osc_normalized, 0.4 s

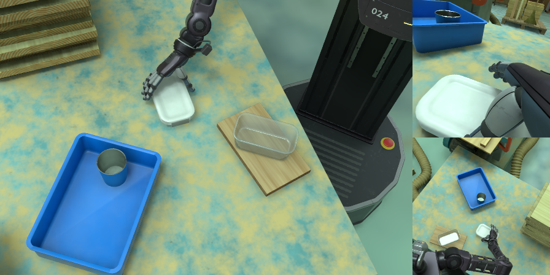R 282 -444 574, 38 34 -86, 71 -71 4, 81, tips 11 -16 101, 21 111 91, 3 115 97, -13 114 89, -32 104 71. Camera 993 -64 1719, -47 -18 -86, -43 90 5

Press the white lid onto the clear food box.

[0.004, 0.006, -0.069, -0.004, 0.004, -0.001, -1.00, 0.010, -0.001, -0.001, 0.000, 0.000, 0.000, 0.000, 0.000, 0.000, 0.000, 0.000, 0.000, 0.000, 0.000, 0.000]
